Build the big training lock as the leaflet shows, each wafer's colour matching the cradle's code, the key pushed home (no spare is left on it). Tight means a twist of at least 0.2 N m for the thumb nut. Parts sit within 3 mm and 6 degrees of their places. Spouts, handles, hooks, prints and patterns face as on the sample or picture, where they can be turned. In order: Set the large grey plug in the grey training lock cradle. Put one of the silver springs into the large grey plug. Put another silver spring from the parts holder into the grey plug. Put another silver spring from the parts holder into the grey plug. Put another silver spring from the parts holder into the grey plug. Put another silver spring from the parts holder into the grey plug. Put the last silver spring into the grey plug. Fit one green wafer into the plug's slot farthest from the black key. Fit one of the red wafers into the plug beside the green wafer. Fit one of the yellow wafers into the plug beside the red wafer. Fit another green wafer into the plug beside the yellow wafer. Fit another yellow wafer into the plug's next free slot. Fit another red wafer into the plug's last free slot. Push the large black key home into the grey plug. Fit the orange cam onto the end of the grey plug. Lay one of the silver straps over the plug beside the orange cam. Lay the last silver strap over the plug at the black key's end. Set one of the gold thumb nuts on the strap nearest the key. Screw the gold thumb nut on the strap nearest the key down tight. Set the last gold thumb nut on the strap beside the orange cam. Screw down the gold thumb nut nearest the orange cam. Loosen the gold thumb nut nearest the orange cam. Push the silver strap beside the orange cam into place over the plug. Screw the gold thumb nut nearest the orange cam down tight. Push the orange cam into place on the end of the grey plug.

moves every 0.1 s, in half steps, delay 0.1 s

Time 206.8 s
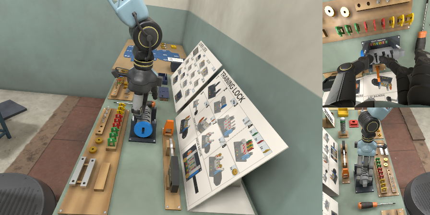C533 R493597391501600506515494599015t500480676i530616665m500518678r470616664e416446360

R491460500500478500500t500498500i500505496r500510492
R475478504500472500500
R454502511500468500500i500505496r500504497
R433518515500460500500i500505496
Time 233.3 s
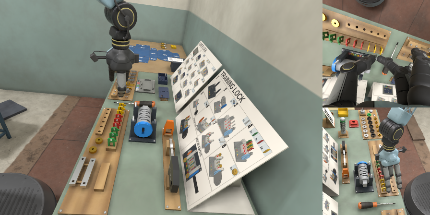C533 R475592412499600506482493598003t500486676i530601674m500512678r470599675e409439365

R588488460500542500500i500496502
R572494466499536498500
R547512477499530498500
R524530490499524498500
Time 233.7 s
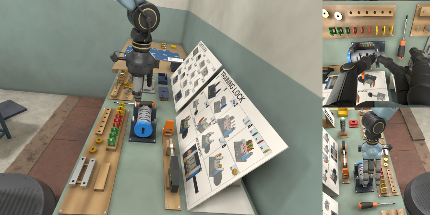C533 R491592405500600507510494599003t500486676i530598675m500512678r470599675e414444365

R508538498499516498500
R500532500
R499518498500502500500
hold
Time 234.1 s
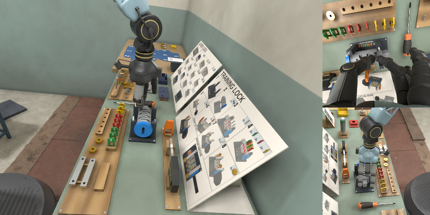C533 R492598404501600506518494598003t500486676i530598675m500512678r470599675e417447366

hold
hold
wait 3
R501502502
R501504502t500506497i500499500m500490496
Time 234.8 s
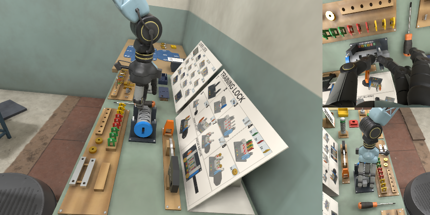C533 R492598404501600506518494598003t500486676i530598675m500512678r470599675e417447366

R501508502t500502499m500497499
R500508500t500499500i500501500m500501500
R500508500i500501500
Rt500499500m500501500
